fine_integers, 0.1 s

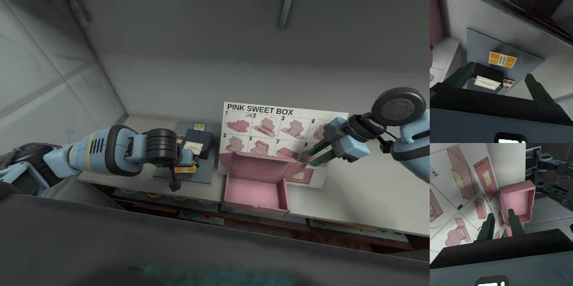R 435 -249 1039, 0 34 -94, -100 1 0, 30. L 400 179 954, 37 5 -93, -15 99 -1, 110. Base. Head 9 49. Camera 119 12 1418, 65 10 -75, 15 -99 0
43540,-24897,103882,-20182,20484,3521,3029,40032,17887,95376,-2098,27482,298,10981,0,0,0,1511,8499

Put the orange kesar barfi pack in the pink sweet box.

43552,-24883,103855,-20173,20523,3517,3029,42454,18521,91155,-2110,27501,322,10981,-8,-6,0,1507,8497
